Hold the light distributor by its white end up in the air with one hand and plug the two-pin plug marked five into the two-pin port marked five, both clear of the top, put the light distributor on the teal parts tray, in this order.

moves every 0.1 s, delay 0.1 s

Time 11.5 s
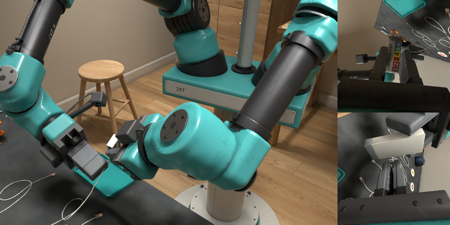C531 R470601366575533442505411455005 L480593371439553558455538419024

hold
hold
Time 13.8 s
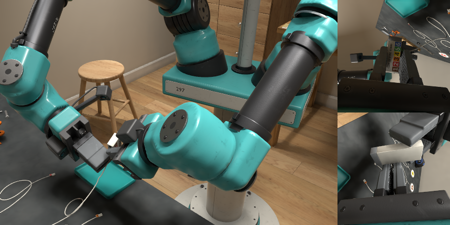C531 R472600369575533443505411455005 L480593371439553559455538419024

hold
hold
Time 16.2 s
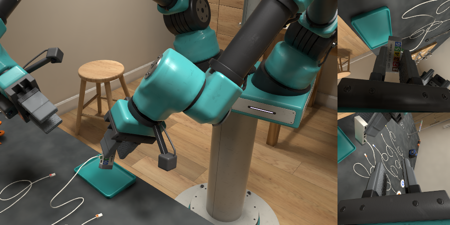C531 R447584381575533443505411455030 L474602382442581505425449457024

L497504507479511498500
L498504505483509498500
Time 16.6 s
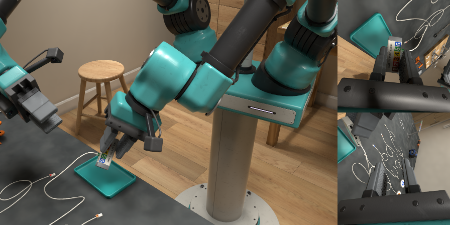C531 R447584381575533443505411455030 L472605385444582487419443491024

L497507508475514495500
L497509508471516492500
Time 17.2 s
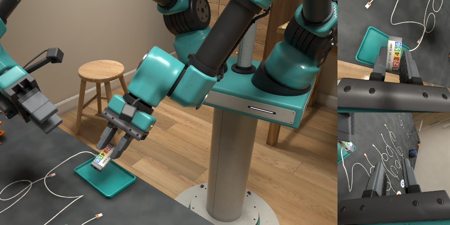C531 R447584381575533443505411455030 L470611390447572456419471551024

L498514503475513490500
L499513502481509492500
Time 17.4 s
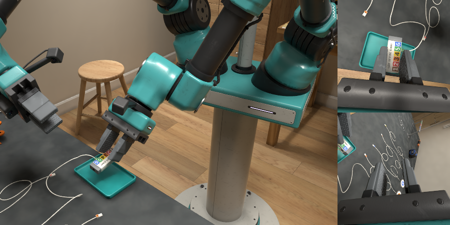C531 R447584381575533443505411455030 L469614390447567448423488563024

L500514501488505494500
L500511500495502497500
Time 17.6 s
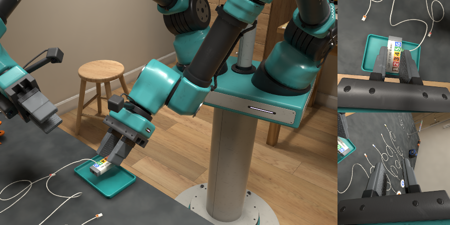C531 R447584381575533443505411455030 L469617390448564444426499567024

L500507500
L500503500500500499500
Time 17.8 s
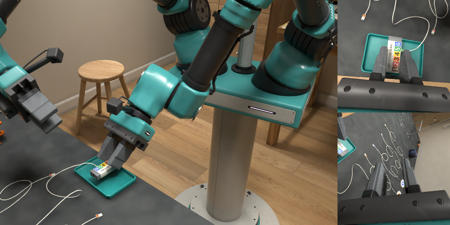C531 R447584381575533443505411455030 L469618391448564443426500568024

hold
L500500500500500500500
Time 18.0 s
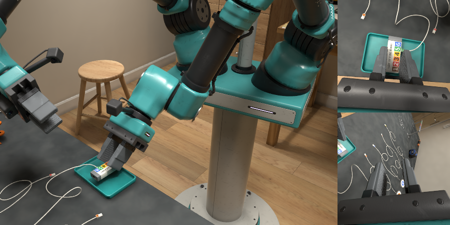C531 R447584381575533443505411455030 L469619391448564443426501568024

hold
hold
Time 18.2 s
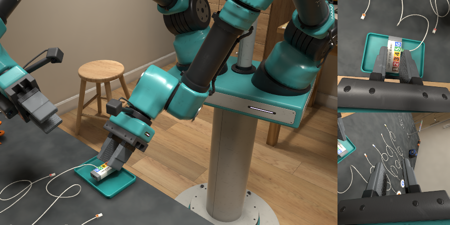C531 R447584381575533443505411455030 L469619390448564443426501568024

hold
hold
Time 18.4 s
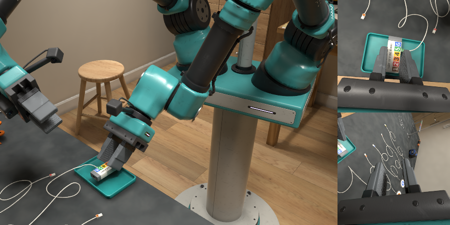C531 R447584381575533443505411455030 L469619391448564443426501568024

hold
hold
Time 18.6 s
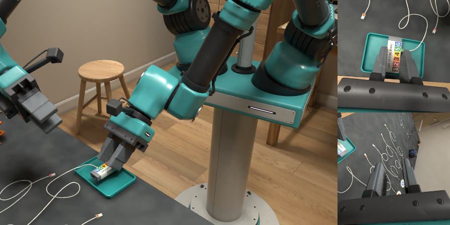C531 R447584381575533443505411455030 L469619391448564443426501568024

hold
R500505505499501500520 L500493500501500500500
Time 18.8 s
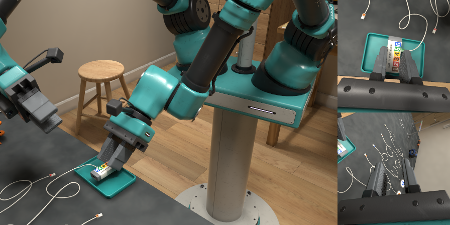C531 R447584381575533443505411455030 L469619390448564443426501568024

R499510512498501500500 L500486499503500500500
R498516518496500499500 L502482497507500499500
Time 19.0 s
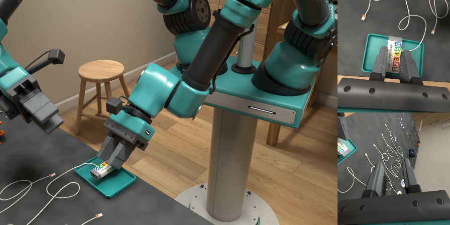C531 R447586383575532442505410456040 L469616390448565444426499568024

R498522522495500498500 L503482496511500498500
R498527524494501497500 L504480494512499498500
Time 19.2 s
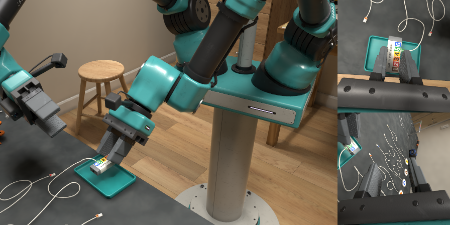C531 R447591388575529441504409460050 L470612389449570450426495567024

R499528523493501497500 L504481494511499499500
R502530519492501497500 L503485495509500499500
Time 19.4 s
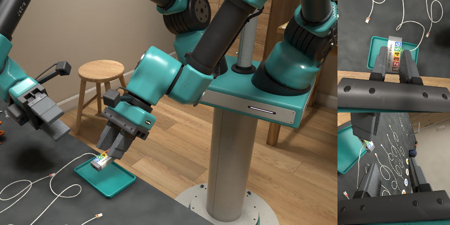C531 R447597393575524438501406465050 L471608388450574455426490566024

R507530513491501496500 L502489497507500499500
R514524502493501497500 L501494498
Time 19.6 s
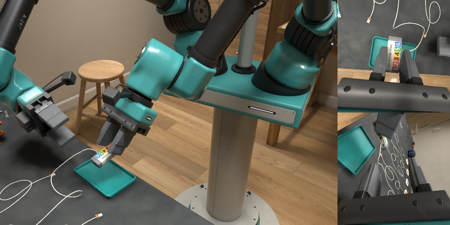C531 R448604396575517436498404471050 L471605387451577460426487565024

R519516492495501499500 L500498499
R520509487
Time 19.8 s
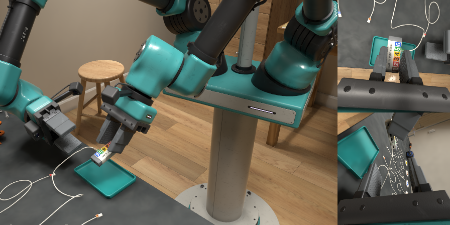C531 R451607395575515435497403474050 L471605387451578460426486565024

R518505486500500500464
R515501487
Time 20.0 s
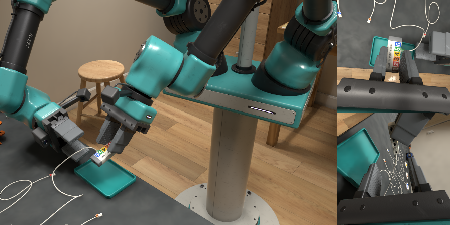C531 R456608391574514435497403476048 L471605387451578460425486565024

R512501490
R507500494
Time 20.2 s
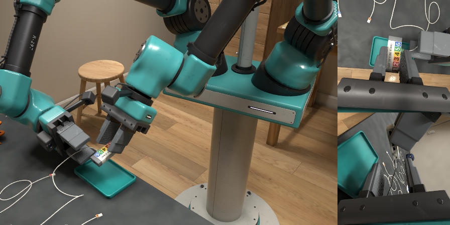C531 R459609389574514435497403475030 L471605387451578460426486565024

R503499497
hold
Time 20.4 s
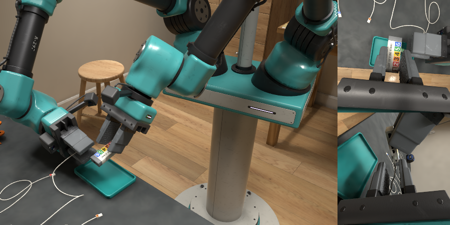C531 R460609388574514435497403475017 L471605387451577460426486565024

hold
hold
R502500497499500499500
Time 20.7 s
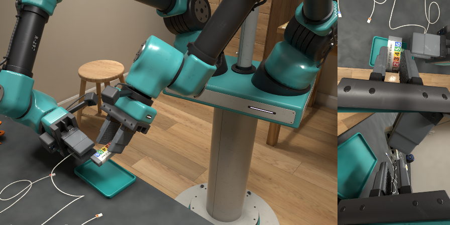C531 R460608388574514435497403475014 L471605387451577460426486565024

R505499494
R507500493
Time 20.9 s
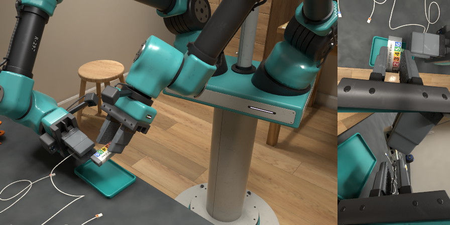C531 R461608387575513435496403476014 L471605387451578460425486565024

R505500495
R503501497
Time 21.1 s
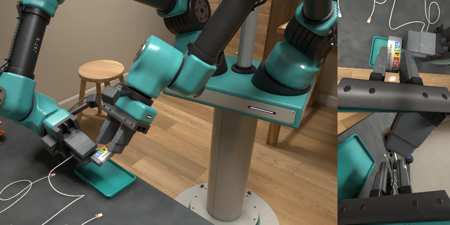C531 R462608386575513435496403476014 L471605387451577460425486565024

R502500499
hold
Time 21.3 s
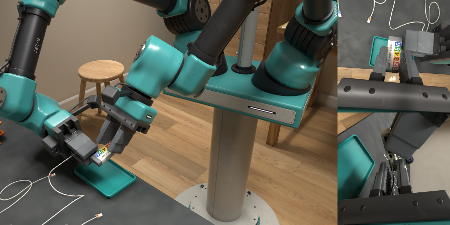C531 R462608385575513435496403476014 L471605387451577460426486565024

hold
R500500500500499500486
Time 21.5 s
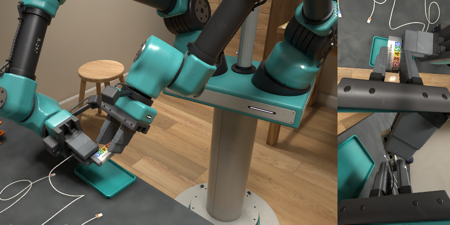C531 R462608385575513435496403476014 L471605387451577460426486565024

hold
hold
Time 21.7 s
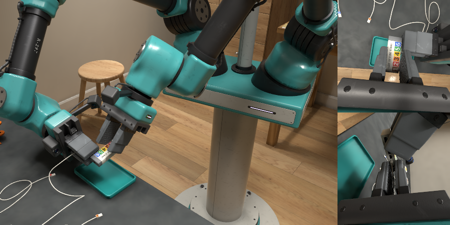C531 R462608385575513435496403476004 L471605387451578460425486565024

hold
hold
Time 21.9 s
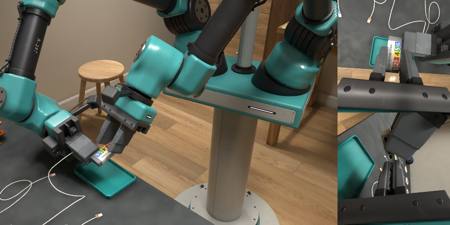C531 R462608385575513435496403476003 L471605387451577460425486565024

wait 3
R501501499
R503501498
R504501497
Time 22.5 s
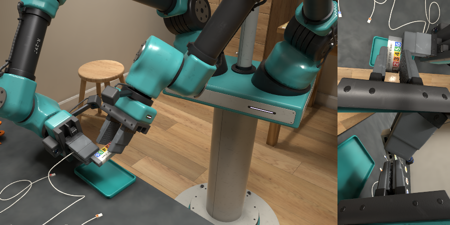C531 R462609385575513435496403476003 L471605387451578460425487565024

R504501496
R504501496500499500500
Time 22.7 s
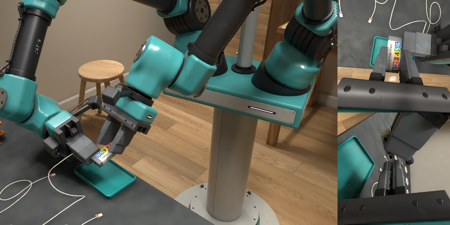C531 R463609385575513435496403476003 L472605387452578459425487565024

R505501496
hold
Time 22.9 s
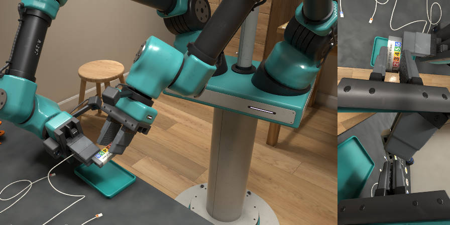C531 R463609384576513436496403476003 L472605386452578459425487564024

hold
R502500499
R500500501500501500500
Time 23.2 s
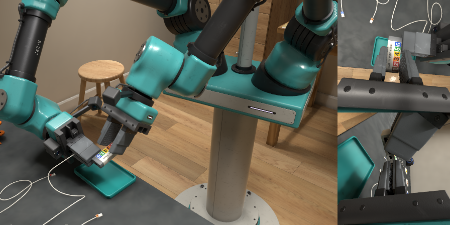C531 R463609384576513436496403476003 L472605386452578459425487564024

R498500502500502500500
R498500502
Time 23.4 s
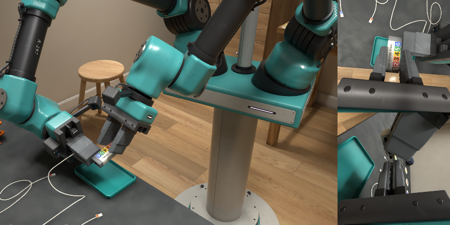C531 R463609385575513436496403476003 L472605387452578460425487565024

R498500501
hold
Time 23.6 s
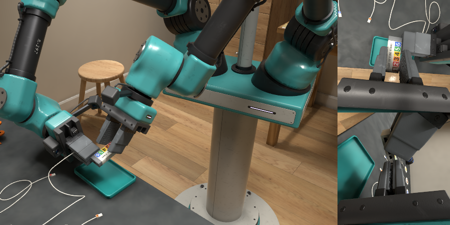C531 R462609385575513435496403476003 L471605387451578460426486565024

hold
hold
R500500500500500500510
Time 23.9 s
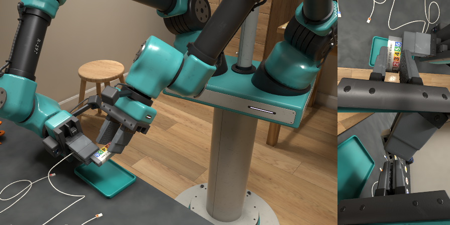C531 R462609385575513435496403476003 L471605387451578460426486565024

hold
hold
